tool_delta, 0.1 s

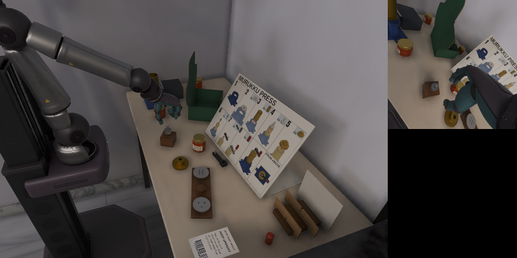R -98 582 863, 0 100 1, 75 -1 66, 49, tips 15 15 124, 24 79 125, 7 79 125, -10 40 66, -21 39 60. Base. Camera 731, 0 59 81, 100 -1 0

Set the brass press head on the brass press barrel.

R444481528500499509499t500500500i500500500m500500500r500500500l500500500 B500500500
